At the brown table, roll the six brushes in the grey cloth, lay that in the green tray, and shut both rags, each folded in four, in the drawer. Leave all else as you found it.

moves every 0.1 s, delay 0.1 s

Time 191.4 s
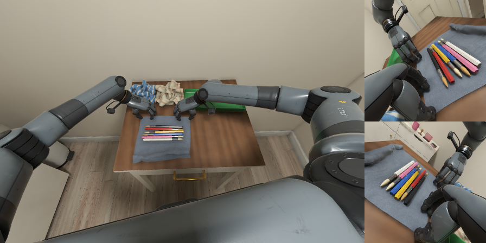C556 R503655361496600501400496501038t517520624i526574625m506574625r485574621e591572312 L453654363504600500400504493038t517480623i526426624m506426624r485426621e405579284 E487556

hold
hold
Rt499502500i500498500m500497500r500497500 Lt500498500i500502500m500503500r500502500
R499504499t500505499i500497499m500499499r501494500 L501503500t500496500i500501500m500501500r500505500
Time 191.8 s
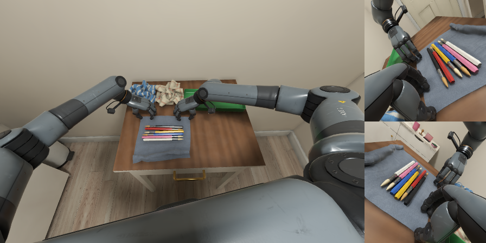C556 R503655361496600500400496501038t517520624i526574625m506574625r485574621e591572312 L454654363503600500400503493038t517480623i526426624m506426624r485426621e405579284 E487556

R497504500t500510498i500494499m500498499r501494500 L502503500t500492499i500504500m500501500r500505500
R496503500t501515497i499493498m500497499 L503504500t501487498i500506499m500503499r500504500
R496503500t501511499i500496500m500498500 L503503500r500503500
R496502499t501509499i500496500m500497500r500498500 L503503500t500500501i500503500m500504500
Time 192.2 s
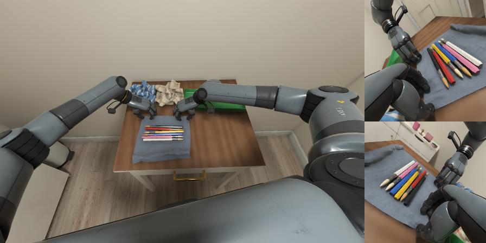C556 R502655360496600500400496500026t517527622i525568624m506571624r486568621e591572312 L454655362503600500400503493028t517474623i526430624m506428624r485431621e405579284 E487556

R497501499t501508498i500495499m500496499r500497500 L504502500t500502502m500503501r500504500
R497502500t500508498i500494499m500495500r500496500 L504502500t499501502i500502501m500503501
R497502501t500506499i500495499m500496500 L503504500t500499501i500503501m500504501r500505500
R497503501m500497500r500497500 L503504500t500496500i500504500m500505500
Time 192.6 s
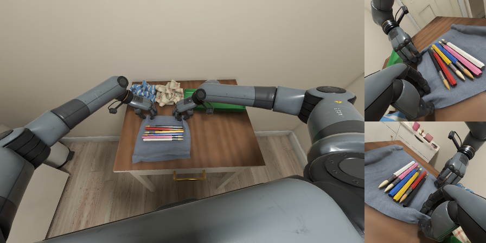C556 R501656360496600500400496500008t518539620i525561623m506566623r486564621e590573312 L456654363504600500400504493021t517472624i525434625m506433625r486436621e405580284 E487556

R497503501t500503500i500497500m500497500r500497500 L503504500t500494500i499506500m500506500r500505500
R497503501t500503499i500497500m500498500r500497500 L504503501i499506500m500506500r500505500
R496503501t500504499m500498500r500497500 L505503501t500494500i500505500m500505500r500505500
Ri500498500m500498501r500497500 Lt500494500i499506500m500506500r500505500
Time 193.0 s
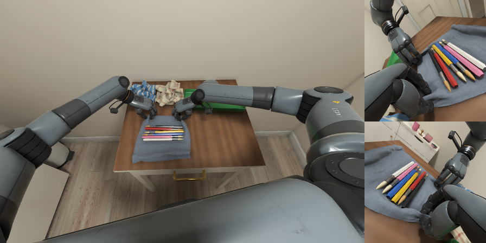C556 R499656360496600500400496500001t518541620i524557622m506561622r486561621e589573312 L457654363503600500400503493010t517467624i525441625m506440625r486442621e406580284 E487556

R499504500i500498500 Lt500494500i499506500m500506500r500505500
Rt500505499i500497500r500498500 Lt500493500i499506500m500506500r500505500
Rm500499500r500498500 Lt500493499i499507499m500506499r500505500
Rt501506498i500496499m500498500r500498500 Lt500492499i499506498m500506499r500505500
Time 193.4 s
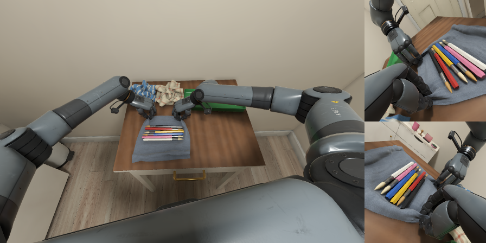C556 R499656361495600500400495500000t518541621i524556623m506559623r486558621e589574313 L457654363504600500400504493000t517462625i524446626m506447625r487448621e406580284 E487556

Rt501507498r500498500 Lt501492498m500502499r500504500
Lt501485495i499508497m500504498
Lt502479493i499512496m500506497
Ri500495499m500498500r500499500 Lt503479492i499513495
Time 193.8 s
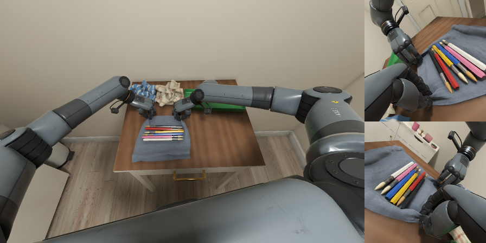C556 R499656361495600500400495500000t518542621i524556623m506558623r487556621e589574313 L457654363504600500400504493000t516461625i524447625m506448625r487452621e406580284 E487556

R501503500 L500502500
R501501499t501507498 L500501499
R501499499t501508497i500494498m500498499r500499500 L500498499
R501495498m500498499 L500495498
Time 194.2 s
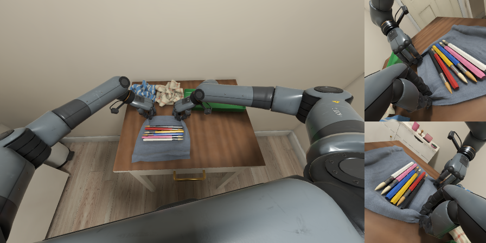C556 R499656360495600500400495500000t518542621i524556624m506558623r487555621e589573312 L457654362504600500400504493000t516461625i524447626m506448625r487452621e406580284 E487556

R500492497t501508497r500499500 L500493497
R500491497 L499493496
R501491498 L499493497
R500492498 L500493498500501499500
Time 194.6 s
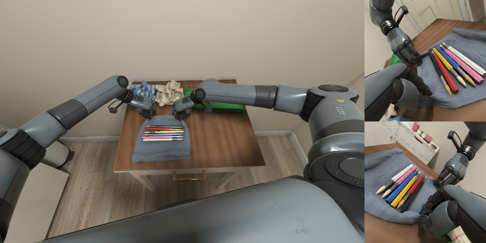C556 R499652359496600500400496500000t517542621i524557624m506557623r487554621e590572312 L457651361504600500400504493000t516461625i524447626m506448625r487452621e404579282 E487556

R500494498 L500494498
R501495499 L499495498
R500496499 L499496498
R500497499 L500498499
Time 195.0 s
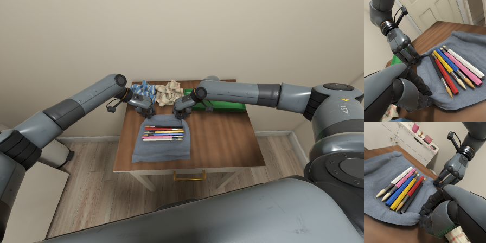C556 R499650358496600500400496500000t517542621i524557624m506557623r487554621e592570312 L457649360505600500400505494000t516461625i524447626m506448625r487452621e402578281 E487556

hold
hold
hold
hold
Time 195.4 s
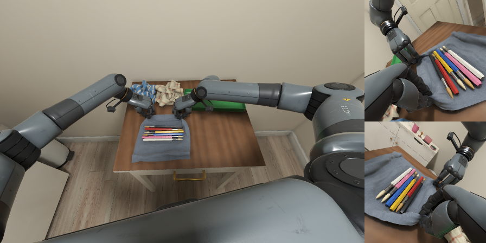C556 R499649358496600500400496500000t517542621i524557624m506557623r487554621e592570311 L457649360505600500400505494000t516461625i524447626m506448625r487452621e402578281 E487556

R500499498501501500500 L500498498501500500500
R500498497502501500500 L500497497502500500500
R500496495503500500500 L500496495503500500500
R500494494504500500500 L500494493504499501500
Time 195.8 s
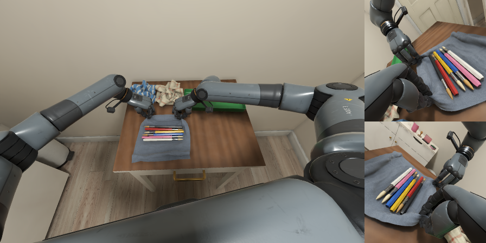C556 R499649357496600502400496501000t517542621i524557624m506557623r487554621e593569311 L457648359505600502400505494000t516461625i524447626m506448625r487452621e400578280 E487556

R500493493504500499500 L500493492504499501500
R500493492504500499500 L500493492504500500500
R500493492505501500500 L500494492505500500500
R501494492505501500500 L500494491505500500500
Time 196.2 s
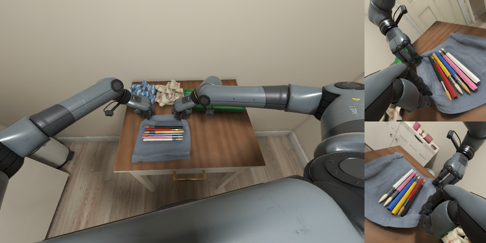C556 R499646355497600508400496501000t517542621i524557624m506557623r487554621e596568310 L457645356504600508400505494000t516461625i524447626m506448625r487452621e395577276 E487556

R501494492504500500500 L501494491504500500500
R500494491504500500500 L500494491504499501500
R500496491504500500500 L500495491505500501500e489494490
R500496491505500500500e506498495 L501497490504500500500e490494490
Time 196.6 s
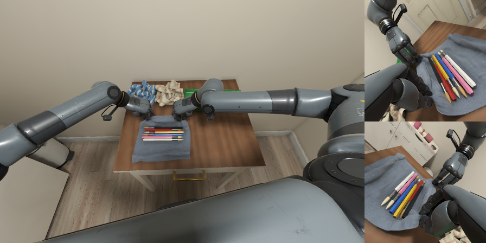C556 R499643351496599514400496501000t517542621i524557624m506557623r487554621e599567307 L457643353503599515400504493000t516461625i524447626m506448625r487452621e390576271 E487556

R500497490505500500500 L500497490504500500500
R500497490504500500500 L500497489504500500500
R501498489504500500500 L500498489504500500500
R501498490504500500500 L501499490504500500500
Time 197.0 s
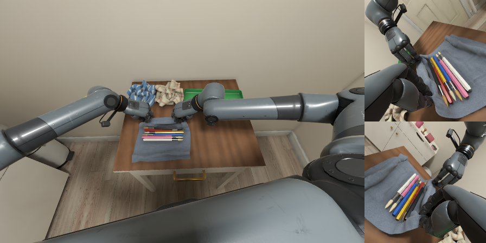C556 R499641347496598521400496501000t517542621i524557624m506557623r487554621e602567304 L458641348503598522400505494000t516461625i524447626m506448625r487452621e386574266 E487556

R500499490504500500500 L500500490504500501500
R500500490504501500500 L500499490504500501500
R500501489504501500500 L500500489504500500500
R500501489504500500500 L501501489504500500500
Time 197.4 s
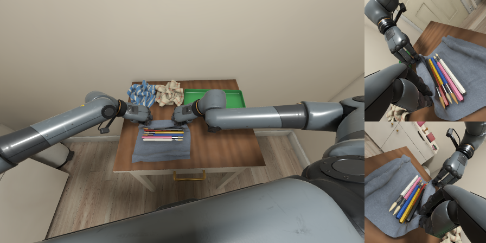C556 R500641343497596527400496501000t517542621i524557624m506557623r487554621e604569300 L458641343502596528400504494000t516461625i524447626m506448625r487452621e383573261 E487556

R500501490504500500500 L500501489503500500500
R501501490503500500500 L501501489503500500500
R501501491503500500500 L500501491503500500500
R501501493 L500502493502500500500
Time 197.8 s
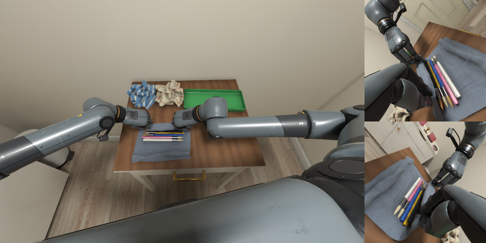C556 R500641338496595532400496501000t517542621i524557624m506557623r487554621e606572297 L458641339502594533400505494000t516461625i524447626m506448625r487452621e381573256 E487556

R500501495501500500500 L500501495
R500501498501500500500 L500501497501499501500
R500500499
L500500500500500500500
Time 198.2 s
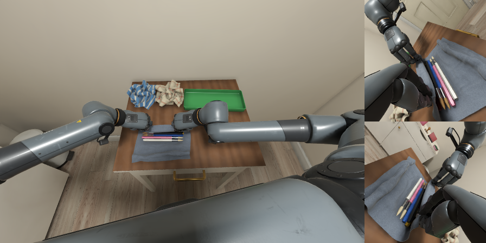C556 R500642337497594534400496501000t517542621i524557624m506557623r487554621e607574295 L458642337502594535400504493000t516461625i524447626m506448625r487452621e380573254 E487556

R500500500 L500499500
hold
hold
R500500498502501500500 L500500498502499500500
R500500496505501500500 L500501496505499501500
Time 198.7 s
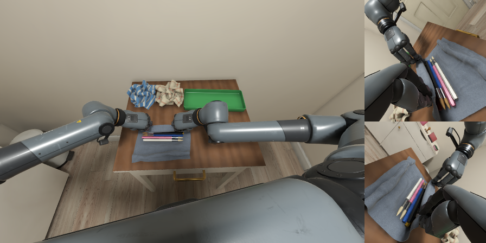C556 R500642336497594534400496501000t517542621i524557624m506557623r487554621e607574294 L458642337502594535400504493000t516461625i524447626m506448625r487452621e380573254 E487556

R500501494507502499500 L500501494507499501500
R500501493508502499500 L500501493508498501500
R500501493509502499500 L500501493509497501500
R500501494509503499500 L500501493509497501500
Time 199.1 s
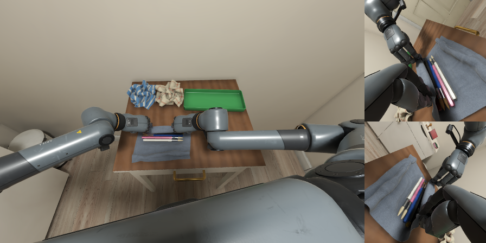C556 R500642335498591541400496503000t517542621i524557624m506557623r487554621e608579290 L458642336500591542400504492000t516461625i524447626m506448625r487452621e379575249 E487556

R501501494509503500500 L500501493509498501500
R501501493509502500500 L501501493509498501500
R500501493509502499500 L501502493509498501500
R500502493509503499500 L500502493509498501500
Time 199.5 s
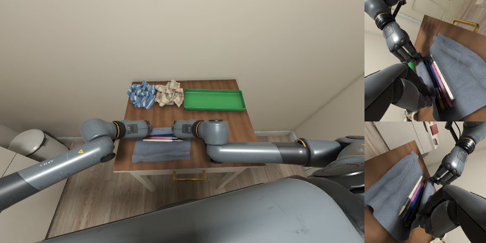C556 R500642332500584555400496506000t517542621i524557624m506558623r487554621e608586283 L458642333497584555401504488000t516461624i524447626m506448625r487452621e379580240 E487556

R500502493509503499500 L499502493509497502500
R500502493510502499500 L500502493510497502500
R501502494510502499500 L501502493510497501500
R501502494510503499500 L501502493510497502500
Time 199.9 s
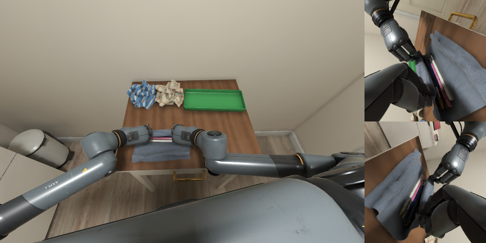C556 R500642330503575566401496509000t517542621i524557624m506558623r487554621e607593275 L458642330493575566401504485000t516461624i524447626m506448625r487452621e383588229 E487556

R500502493511504499500 L500503493511497503500
R500503494512504498500 L500503493512497503500
R500503494512504498500 L500504494512496503500
R500504494512504497500 L500504494512496503500
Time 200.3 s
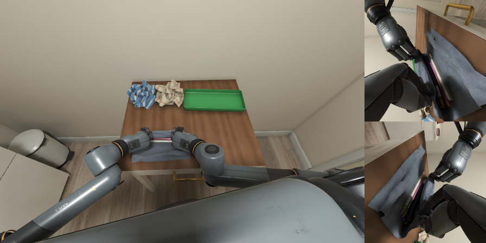C556 R500643327508563577401496514000t517542621i524557624m506558623r487554621e604599266 L459643328488563577402504481000t516461624i524447626m506448625r487452621e390597216 E487556

R500504494512503497500 L500504494512496503500
R500503495513503498500 L501503494512496503500
R500503495513504498500e493507492 L501504494512496503500
R500504495512504498500 L500504494512496503500
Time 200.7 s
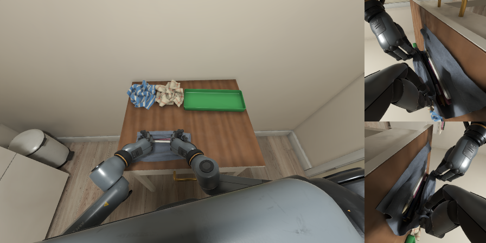C556 R500644326514550586402497518000t517542621i524557624m506558623r487554621e601604259 L459644326482550585403504477000t516461624i524447626m506448626r487452621e405606202 E487556

R500503496512504498500 L500504494512496504500
R500503496512503497500 L500504496512497504500
R500503497512503496500 L500504497512497504500
R500503498512503497500 L500504498512497504500
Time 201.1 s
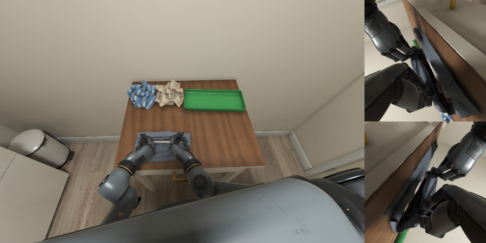C556 R500645323521530593403496523000t517543621i524557624m506558623r487554621e597607257 L459645324474530592404504472000t516460624i524447626m506448626r487452621e425610191 E487556

R501503499512503497500 L500503498512497504500
R501503500512502496500 L500503498512498504500
R500503500512502496500 L500503499512498504500
R500503500510503497500 L500503500511498503500
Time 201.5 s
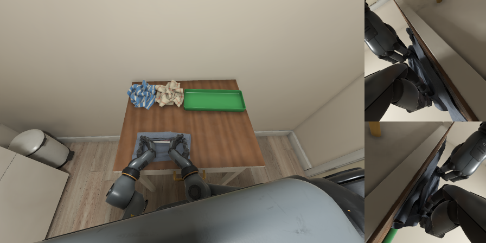C556 R499645323525511596403496526000t517543621i524557624m506558623r487554621e593610257 L459645323470512595405504469000t516460624i524447626m506448626r487452621e443611187 E487556

R501502501508502498500 L500502500508498502500
R501501501506501499500 L499501500506498502500
R501501501503501499500 L499500501504499501500
R502501501501501499500 Lt503480493
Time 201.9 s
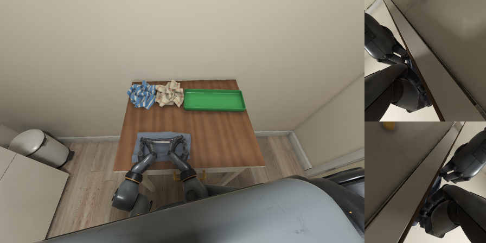C556 R499646322527498596404495527000t517543621i524557624m506558623r487554621e590612258 L459646322467498594406504467000t516460624i524447626m506448625r487452621e452611188 E487556

R501500501
hold
hold
L500499501
R500500501t501501499i500497499m500501500r500503500 L501499501t502488495i499507497m500501498r500495500
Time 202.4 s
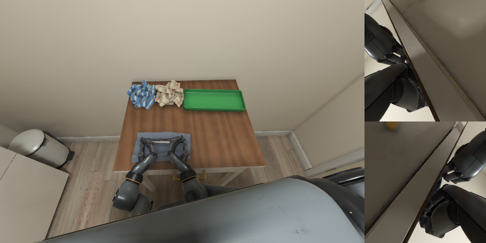C556 R499646322528496596404496528000t517543621i524557624m506558623r487554621e590612258 L459646322466496594406504467000t516460624i524446626m506448626r487452621e453611188 E487556

Rt500491502i500505500m500506501r499509500 Lt501503498i501493500m500491499r499490500
Rt500484502i501510500m500510501r499513500 Lt501513499i501489499m500489499r498478502
Rt500485502i501511501r499511500 Lt501516500i502484500m500485500r499484500
Ri501507501 Lt500512500i501490499m500491500
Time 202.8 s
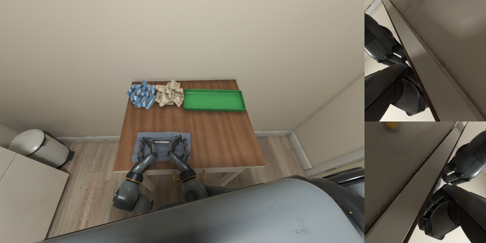C556 R499646322528496596404496528011t517535622i525562624m506564624r486562621e589612258 L459646323466497594406504466006t517463623i525441625m506441624r486441622e453611188 E487556

Lt500505500i500496499
Lt500501500
hold
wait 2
R500499497t500496500i500503500m500504500r500503500 L500499498499500500500t500504500i500496500m500496500r500496500
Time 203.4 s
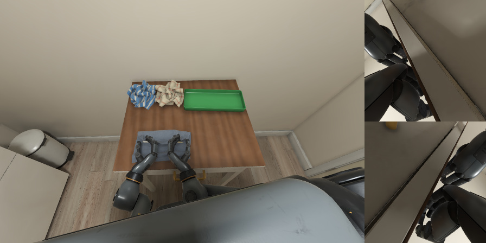C556 R499646322528497596404496528026t517526623i525568625m506568624r486568621e589612258 L459646323466497594406505467026t517475623i525432624m506432624r486432621e453611188 E487556

R500499494499500500500t500494500i501505500m500506500r499506500 L500499495t500506500i501494500m500494500r499494500
R501498490497500501500 L499498490498500499500
R503498488496500502500i500503500 L498497487496500498500
R503497487495500502500 L497497487494501498500
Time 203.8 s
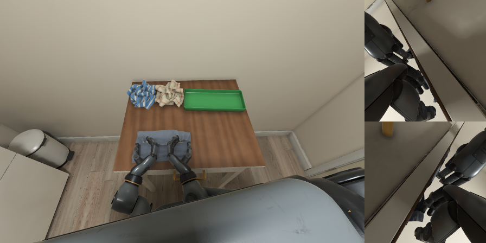C556 R500646319528500596404496528036t517521623i526573625m506573624r485574621e590612257 L459645320466500594406505466037t517480623i526426624m506426624r485426621e452610186 E487556

R504496488493499502500 L496496488493501498500
R505495492489497502500 L495495491490502497500
R506495495486497503500 L494494493486503496500
R506495496484496504500 L494493495485504495500
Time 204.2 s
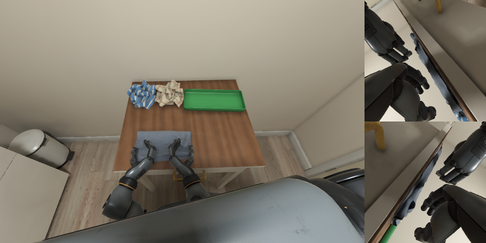C556 R502644315525514596404496526037t517520623i526574625m506574624r485574621e595609254 L457644315469514594405504468038t517481623i526426624m506426624r485426621e445607180 E487556

R506494496484496504500 L493493496485504495500
R507494496484496503500 L493493496484504495500
R507494497484496503500 L493493496484504496500
R507494497484496504500e517483505 L494493496484504496500
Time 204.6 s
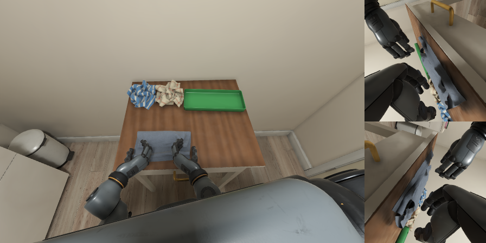C556 R504643313518539590402497521037t517520623i526574625m506574624r485574621e603603252 L454642312477538589404504473038t517481623i526426624m506426624r485426621e420602182 E487556

R506494498484496504500 L494494497485504495500
R506495498484496504500 L494494497484504495500
R506496498485496504500 L495495498484504495500
R504497499484497503500 L496496499484504496500
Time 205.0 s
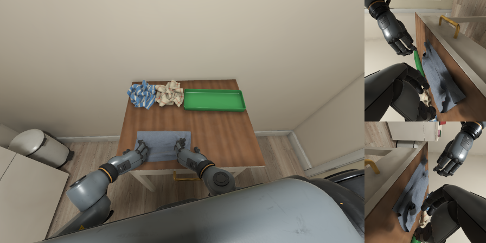C556 R507641311510560579401496516037t517520623i526574625m506574624r485574621e610595254 L452640310485560579402504478038t517481623i526426624m506426624r485426621e393590194 E487556

R503497501484497502500 L496497499484504497500
R502499501484497501500 L497499500484504498500
R501500501483497501500 L497499501483503498500
R501500501483497501500 L497499501483503498500
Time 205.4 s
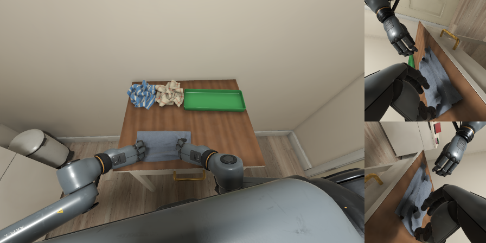C556 R508641311505578562401497512037t517520623i526574625m506574624r485574621e614587261 L451641309492578562402504483038t517481623i526426624m506426624r485426621e378574211 E487556

R500499501483496502500e505475530 L497500501484503497500
R499499500485496502500e503462545 L497499501485503497500
R500500500486497501500e499453553 L497499501486503498500
R502501503485498501500e496453545 L497500501485503498500
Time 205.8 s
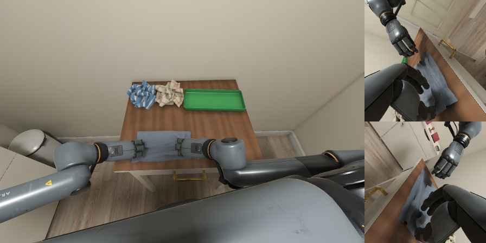C556 R507641310500589545400497507037t517520623i526574625m506574624r485574621e616576276 L449641309497589545401503486038t517481623i526426624m506426624r485426621e372559227 E487556

R503501503484498501500 L497500501484503498500
R502501502483497501500 L498499501483503498500
R501501501482497501500 L499500500483503497500
R501500501484497502500 L499500500484503497500
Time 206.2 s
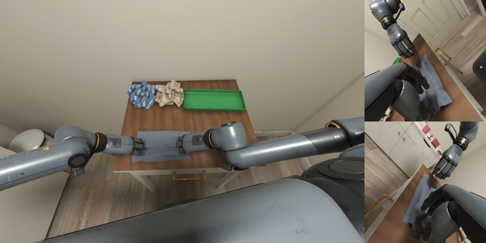C556 R508642310498598520400497504037t517520623i526574625m506574624r485574621e615560290 L448642308501598520400503491038t517481623i526426624m506426624r485426621e372552238 E487556

R501500501487498501500e493480515 L499500500487502498500
R501500501490498500500 L500500500490501498500
R500500500494499500500 L500499500493501499500
R500500499496500501500 L500499500496501499500
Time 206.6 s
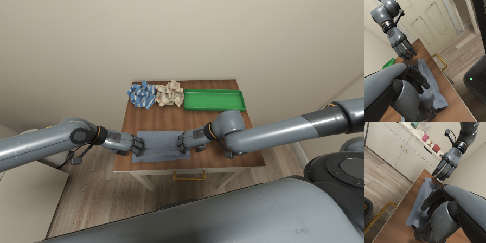C556 R509642310496600502400496501037t517520623i526574625m506574624r485574621e612552296 L448642308504600503400505493038t517481623i526426624m506426624r485426621e373554245 E487556

L500500500
R501500500500500500500
hold
hold
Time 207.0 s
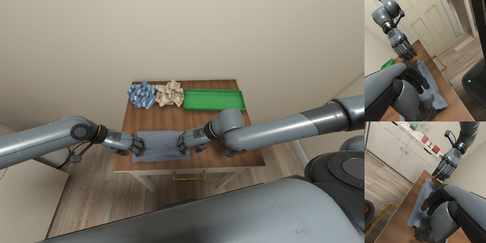C556 R509642310495600500400495501037t517520623i526574625m506574624r485574621e611551297 L448642308505600500400505494038t517481623i526426624m506426624r485426621e373554246 E487556

R498502499 L502501499
R496504499 L503503499
R494506498 L505506499
R492507498 L506508499
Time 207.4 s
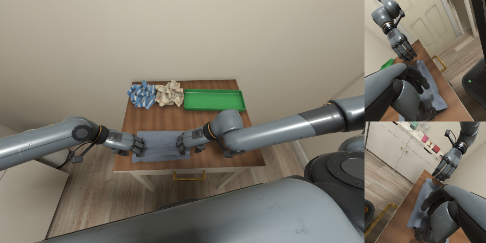C556 R508643310495600500400495501037t517520623i526574625m506574624r485574621e611552297 L448643307505600501400505494038t517481623i526426624m506426624r485426621e373555246 E487556

R491508498 L507509498
R491509497500499500500 L508510498
R491509497 L508510499500500501500
R492509498 L506510499
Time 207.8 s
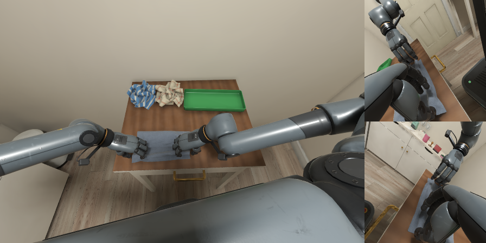C556 R504647309496600500400496500037t517520623i526574625m506574624r485574621e609558299 L452647307505600500400505494038t517481623i526426624m506426624r485426621e374558248 E487556

R495511499 L504510499
R497511499 L502511500
R498510499 L501510500
R499509499 L501508499
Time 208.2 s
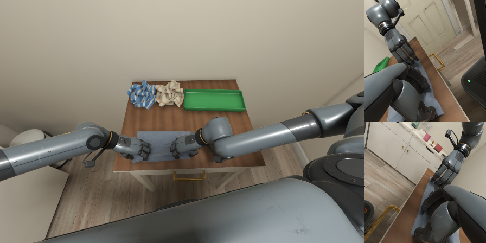C556 R502651308496600500400496500037t517520623i526574625m506574624r485574621e607563300 L453651307504600500400504494038t517481623i526426624m506426624r485426621e375561250 E487556

R500506500 L500506500
R501503500 L500504500
R500501500
hold
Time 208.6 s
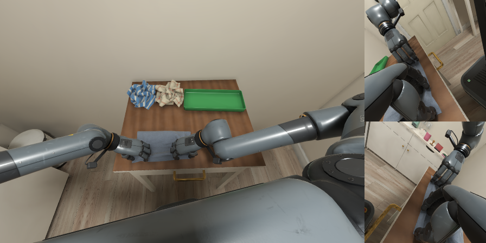C556 R502654308496600500400496500037t517520623i526574625m506574624r485574621e606565300 L453654306504600500400504494038t517481623i526426624m506426624r485426621e376563250 E487556

R500500500
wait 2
R500501500 L500501500
R500503500 L500502500
R500503500 L500503500
R500503500 L500503500
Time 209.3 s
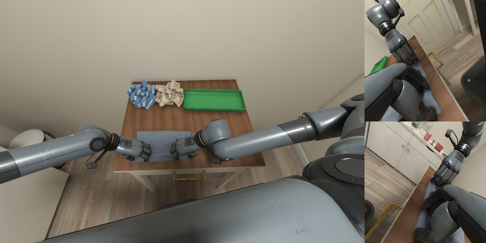C556 R502655308495600500400495500037t517520623i526574625m506574624r485574621e606566300 L453654306504600500400504494038t517481623i526426624m506426624r485426621e376563250 E487556

R500503500 L500502500
R500504500 L500503500
R500504500
Rt500500501
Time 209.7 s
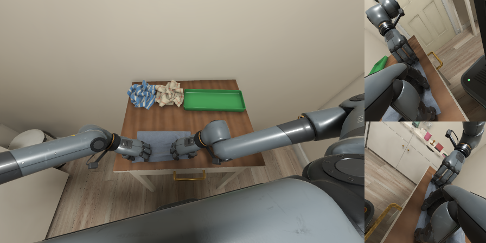C556 R501655309496600500400496500038t517520623i526574625m506574624r485574621e606566301 L454655307504600501400504494038t517481623i526426624m506426624r485426621e376564251 E487556

hold
R501503500
Lt500499501
Rt501500500
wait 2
R500503501t501502500i500497500m500498500r500497500 Lt500497500i500501501m500502500r500502500
R499503501t501506500m500499500r501494500 L501503500t500495499m500501500r500505500
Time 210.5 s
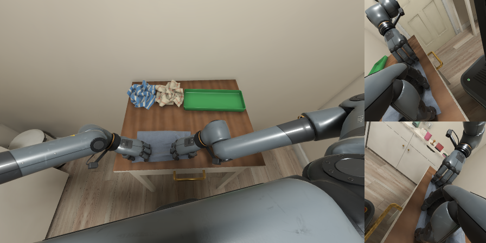C556 R501655308496600500400496500038t516520624i526574625m506574624r485574621e606566301 L454655307503600501400503494038t517481624i526426624m506426624r485426621e376564251 E487556

R498503501t501512498i500494499m500497499 L502502500t501489498i500504500m500502500
R497503501t502518496i499492498m500496499r500496500 L503502500t501483496i499508498m500504499r500504500
R497503501t502516496i499492498m500495499r500497500 L503502501t501484497i499508498m500505499
R497502500t501510498m500496500r500497500 L503501501i500506499m500505499r500503500
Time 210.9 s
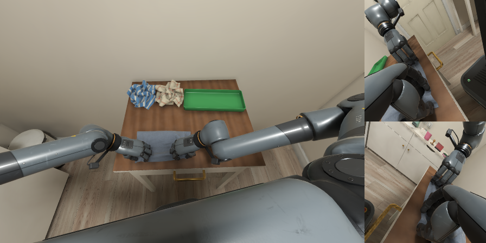C556 R501655308496600500400496500019t518532621i525566623m506570624r486568621e605567301 L454655306504600500400504494020t517468621i525432624m506430624r485431621e376564251 E487556

R498501500t500505499i500496500m500497500r500497500 L503501500t501494499i500504500r500503500
R498502500t500503500i500497500m500497500r500497500 L503501500t501496499i500504500m500504500r500504500
R497502500t500503500i500497500m500497500r500497500 L502502500t500496499i500504499m500504500r500504500
R497502500t500503499i500497499m500497500r500497500 L502502500t500497499i500503499
